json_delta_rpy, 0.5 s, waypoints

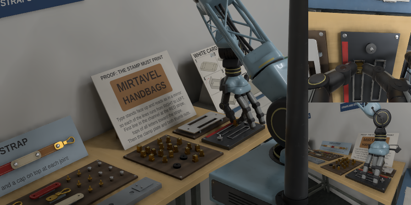R 569 -360 39, -7 -1 -100, -100 -6 7, 6, tips 0 -16 175, 30 95 176, 0 13 178, -30 95 176. Base. Camera -606 1072 809, 71 -61 -35, -67 -74 -6

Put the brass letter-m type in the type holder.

{"arm": {"position": {"x": 0.1, "y": -2.1, "z": -4.7}, "rotation": {"roll": 0.2, "pitch": -0.7, "yaw": 0.0}, "grip": 0.00, "thumb": {"thumb_x": 0.0, "thumb_y": 9.5, "thumb_z": -4.0}, "index": {"index_x": 0.0, "index_y": -0.2, "index_z": 0.1}, "middle": {"middle_x": 0.0, "middle_y": -16.2, "middle_z": -7.3}, "ring": {"ring_x": 0.0, "ring_y": -0.2, "ring_z": 0.1}}}
